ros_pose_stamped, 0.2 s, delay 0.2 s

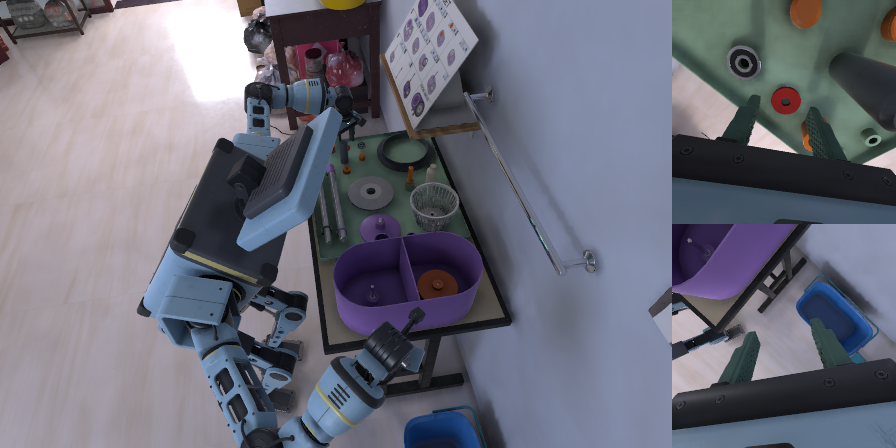R 524 -257 967, 12 35 -93, 95 -32 0, 60. L 260 695 759, 0 0 -100, -66 -75 0, 54. Base. Camera 511 -683 1959, -15 62 -77, 99 14 -7
right_pose: {position: {x: 0.5237, y: -0.2572, z: 0.9672}, orientation: {x: -0.798, y: -0.572, z: -0.152, w: 0.111}}
right_gripper: {position: 0.0601}
left_pose: {position: {x: 0.2597, y: 0.6955, z: 0.7594}, orientation: {x: 0.937, y: -0.350, z: -0.002, w: 0.001}}
left_gripper: {position: 0.0543}
base: {forward: 0.0000, left: 0.0000, turn_left: 0.000}

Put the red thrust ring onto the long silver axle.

right_pose: {position: {x: 0.5234, y: -0.2570, z: 0.9671}, orientation: {x: -0.798, y: -0.572, z: -0.152, w: 0.111}}
left_pose: {position: {x: 0.2580, y: 0.6931, z: 0.7364}, orientation: {x: 0.937, y: -0.350, z: -0.002, w: 0.001}}
